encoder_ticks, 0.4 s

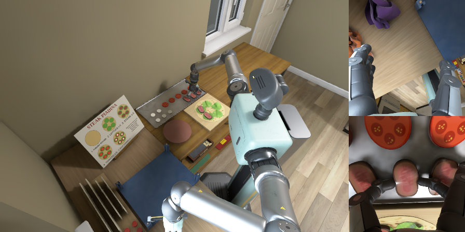R joints 61 98 -99 82 -53 8 -148, 253 -704 6, -1 -2 -100, -71 -70 2, 38, tips 0 -29 129, 23 96 135, 0 26 130, -23 95 136. L joints -24 130 24 117 -66 29 -129, 450 367 295, 0 0 -100, 0 -100 0, 126, tips 0 76 145, 23 -74 147, 0 -74 147, -23 -74 147. Torso joints 803. Base. Camera 457 542 1216, -2 -64 -77, -100 3 1
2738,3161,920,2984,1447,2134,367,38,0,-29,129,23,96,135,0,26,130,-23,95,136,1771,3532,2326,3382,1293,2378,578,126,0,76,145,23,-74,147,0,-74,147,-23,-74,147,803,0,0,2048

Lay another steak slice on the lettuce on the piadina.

2797,3189,915,3007,1394,2118,354,23,0,-26,129,23,96,135,0,22,130,-23,93,138,1773,3532,2325,3383,1292,2378,578,126,0,76,145,23,-74,147,0,-74,147,-23,-74,147,802,0,0,2048
